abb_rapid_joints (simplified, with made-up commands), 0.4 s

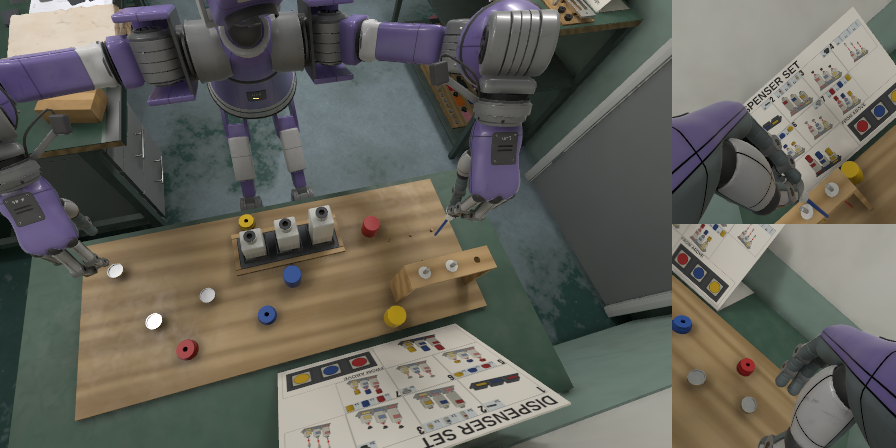R joints 148 78 -86 112 91 -81 25, 486 -320 239, 0 1 -100, 98 18 0, 50, tips 15 14 125, 24 79 125, 7 79 125, -10 40 66. L joints 146 49 -75 80 85 -91 21, 592 263 338, 0 1 -100, -99 17 0, 0, tips 15 -40 124, 24 -54 126, 6 -52 125, -10 -41 60. Torso joints 344. Base. Camera 767 -14 766, -39 17 -90, 26 96 7
T_ROB_R: MoveAbsJ [147.6,77.9,-86.3,111.9,90.6,-80.7,25.5], v10, fine, tool0;
T_ROB_R: g_MoveTo 49.5;
T_ROB_R: Set_thumb [15.0,14.5,124.5];
T_ROB_R: Set_index [23.6,79.0,125.2];
T_ROB_R: Set_middle [6.7,79.0,125.4];
T_ROB_R: Set_ring [-10.0,40.2,65.9];
T_ROB_L: MoveAbsJ [145.8,49.0,-75.0,79.5,85.4,-90.5,21.1], v10, fine, tool0;
T_ROB_L: g_MoveTo 0.0;
T_ROB_L: Set_thumb [15.2,-39.8,124.5];
T_ROB_L: Set_index [23.7,-54.1,126.1];
T_ROB_L: Set_middle [6.1,-52.1,125.4];
T_ROB_L: Set_ring [-10.0,-41.2,60.5];
Set_torso [343.9];
Set_base [0.0,0.0,0.0];

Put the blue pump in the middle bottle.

T_ROB_R: MoveAbsJ [147.5,77.9,-86.3,112.0,90.5,-80.6,25.5], v10, fine, tool0;
T_ROB_R: g_MoveTo 49.7;
T_ROB_R: Set_thumb [14.6,14.2,124.5];
T_ROB_R: Set_index [23.6,79.5,125.2];
T_ROB_R: Set_middle [6.6,78.2,125.4];
T_ROB_R: Set_ring [-10.0,40.2,66.0];
T_ROB_L: MoveAbsJ [147.4,44.7,-74.4,93.9,86.3,-93.8,39.7], v300, fine, tool0;
T_ROB_L: Set_thumb [15.2,-44.8,123.3];
T_ROB_L: Set_index [23.0,-51.2,125.2];
T_ROB_L: Set_middle [6.0,-50.4,124.3];
T_ROB_L: Set_ring [-10.0,-41.3,59.5];
Set_base [0.0,0.1,0.0];
